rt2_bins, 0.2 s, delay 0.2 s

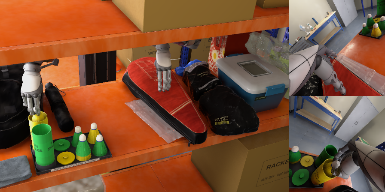R 676 -645 218, 6 -4 -100, 86 -51 7, 19, tips 15 30 134, 26 65 135, 6 65 135, -11 46 60. L 679 -64 187, 0 0 -100, -92 40 0, 104, tips 9 10 133, 25 -112 135, 6 -113 135, -11 -113 131. Base. Camera 1847 -938 1064, -69 47 -55, 53 84 5

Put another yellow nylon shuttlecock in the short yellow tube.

0 128 128 128 128 128 128 246 128 128 128 128 128 128 128 128 128 128 128 128 128 128 128 128 128 128 0 128 128 128 128 128 128 128 128 128 128 128 128 128 128 128
